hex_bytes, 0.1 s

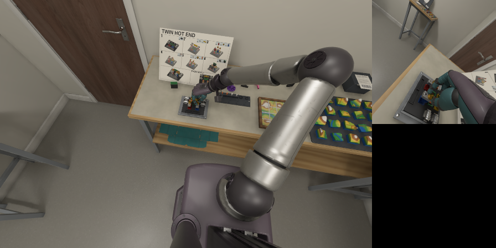R 66 707 510, -3 100 1, -98 -4 21, 0, tips 5 38 124, 25 54 125, 6 44 74, -10 41 66, -21 39 59. Base. Camera 791, 0 88 47, 100 0 0

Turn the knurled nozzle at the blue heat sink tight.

800800800800800800FFF800800800800800800800800800800800800800800800800800800
